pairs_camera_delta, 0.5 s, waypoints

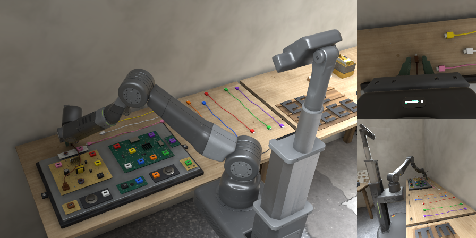R -456 97 1807, -23 47 85, 88 -27 39, 30. Base. Camera 1206, 2 -79 -61

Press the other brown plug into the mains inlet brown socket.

position x=+0 y=+0 z=+0 rotation rx=+0.1 ry=+0.0 rz=+0.1 grip=-30 | base forward=+0 left=+0 turn_left=+0.0
